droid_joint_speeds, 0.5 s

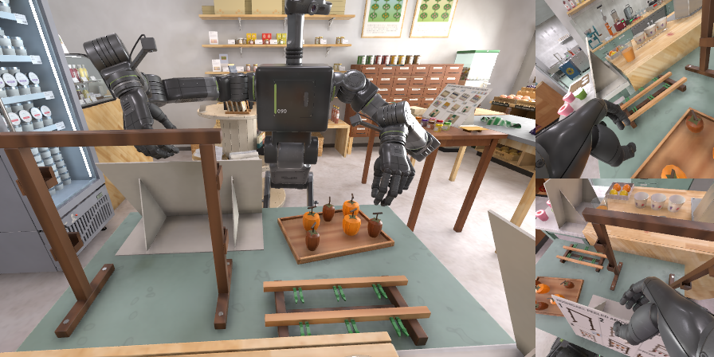R joints 92 56 -67 77 -76 90 -145, 513 -289 319, -44 47 -77, 89 9 -45, 31, tips 15 23 124, 21 70 125, 4 70 125, -12 71 122, -28 73 109. L joints 39 46 -29 120 40 -81 46, 495 216 180, 10 -17 -98, -99 1 -10, 31, tips 15 -25 124, 24 -71 125, 6 -71 125, -10 -40 66, -21 -39 59. Torso joints 266. Base. Camera 1063 -20 491, -90 -7 -43, -8 100 -1

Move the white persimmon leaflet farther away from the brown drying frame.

[-0.05, -0.04, 0.02, -0.35, 0.08, 0.10, -0.25, 0.67, 0.000, 0.000, 0.000, 0.000, 0.000, 0.000, 0.000, 0.000, 0.000, 0.000, 0.000, 0.000, 0.000, 0.000, 0.000, 0.32, -0.62, -0.37, -0.78, -0.46, 0.07, -0.02, 0.65, 0.000, 0.000, 0.000, 0.000, 0.000, 0.000, 0.000, 0.000, 0.000, 0.000, 0.000, 0.000, 0.000, 0.000, 0.000, 0.000, 0.000, 0.000, 0.000]
